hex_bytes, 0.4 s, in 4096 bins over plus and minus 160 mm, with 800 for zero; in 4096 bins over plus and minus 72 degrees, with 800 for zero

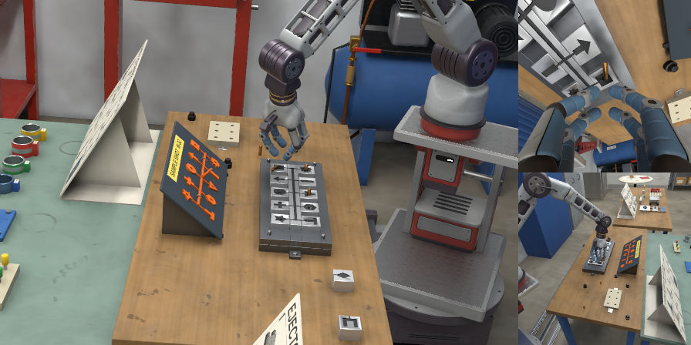R 133 880 1833, 12 96 27, -87 -3 50, 12, tips 18 -14 147, 18 14 146, -18 14 146, -18 -13 146. Base. Camera 967, 4 46 89, 100 -8 0

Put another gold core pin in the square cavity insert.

7F280D7B68257FD7F8B9C8007E280080081B7FF8008107FA8007E47F9800800800
